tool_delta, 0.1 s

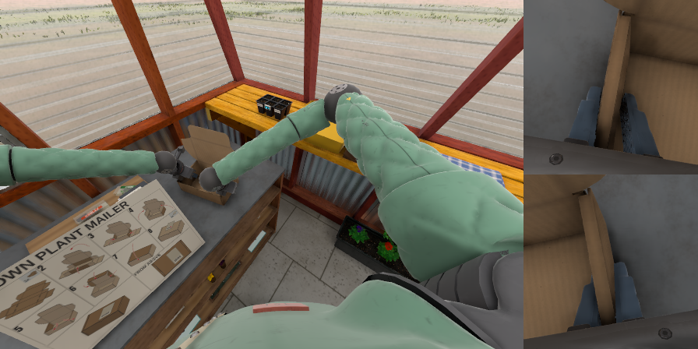R -139 657 514, 19 85 48, 93 0 -37, 9. L -345 649 591, 15 87 48, 92 5 -39, 22. Base. Head -13 47. Camera 1480, 0 74 68, 100 0 0

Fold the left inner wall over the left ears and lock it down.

R499500502500501500492 L498494503499499499491 B500500500
